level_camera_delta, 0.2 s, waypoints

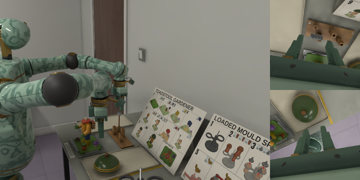R -131 457 925, 0 100 0, 19 0 -98, 27. L -81 495 1328, -2 100 -2, 45 -1 -89, 53. Base. Camera 654, 0 29 96, 100 -1 0

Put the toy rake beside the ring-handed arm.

R500500500 L501519496502501500500 B500500500
